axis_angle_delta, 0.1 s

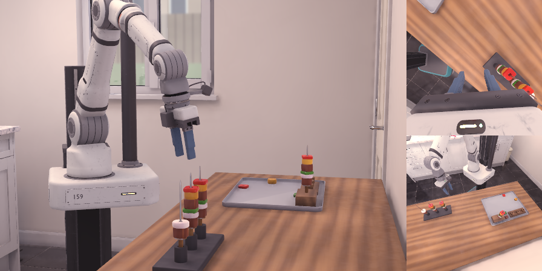R 550 213 208, -6 16 -98, 95 33 0, 46. Base. Camera 1972 -102 432, -96 25 -12, 25 97 0

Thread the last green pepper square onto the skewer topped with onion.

position: -3.8 3.1 -0.4; rotation: -0.08 -0.04 1.00 24.6
base: 0.0 0.0 0.0
